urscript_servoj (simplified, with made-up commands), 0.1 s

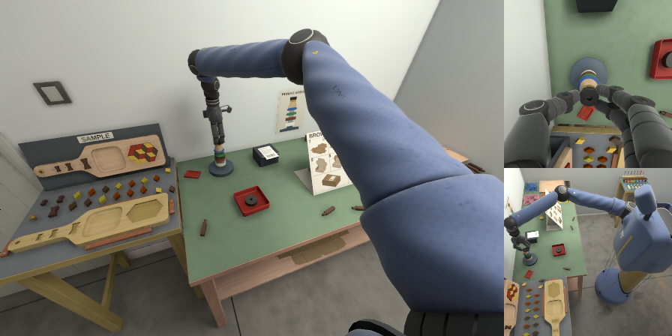R joints 106 12 -117 56 -78 26 -49, 1002 -114 197, 1 0 -100, -100 -3 -1, 24, tips 0 -24 177, 15 22 178, -15 22 178. Torso joints 693. Base. Head -17 39. Camera 141 -29 700, 74 -23 -63, -30 -95 0
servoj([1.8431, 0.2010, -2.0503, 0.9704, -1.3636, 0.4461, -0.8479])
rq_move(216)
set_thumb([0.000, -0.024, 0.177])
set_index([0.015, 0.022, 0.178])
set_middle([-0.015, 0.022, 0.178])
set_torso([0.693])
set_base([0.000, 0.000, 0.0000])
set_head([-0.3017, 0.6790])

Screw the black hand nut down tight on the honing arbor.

servoj([1.8079, 0.2095, -1.9654, 0.9469, -1.4231, 0.3768, -0.4199])
rq_move(241)
set_thumb([0.000, -0.014, 0.174])
set_index([0.015, 0.017, 0.176])
set_middle([-0.015, 0.017, 0.177])
set_base([0.000, 0.000, 0.0002])
set_head([-0.3011, 0.6777])
